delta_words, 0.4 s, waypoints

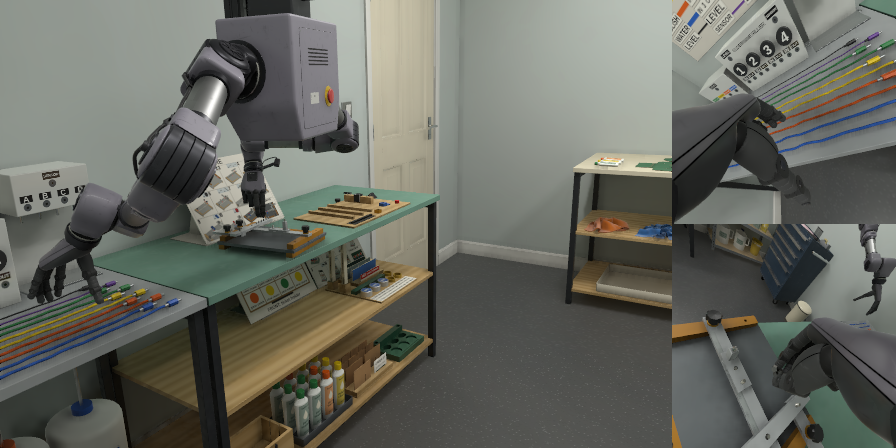R -265 420 1761, 1 100 1, 10 1 -99, 6, tips 15 35 125, 21 58 126, 5 55 125, -12 42 57, -28 39 52. L -549 408 1044, 0 100 0, 95 0 -33, 96, tips 15 12 123, 26 -105 124, 5 -106 125, -16 -106 122, -40 -102 103. Base. Camera 541, -1 26 97, 100 4 0

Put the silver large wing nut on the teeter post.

R right 17 down 12 away 12 close 6t501509498i499493498m500497499r500500500l500501499 L right 0 B500500500
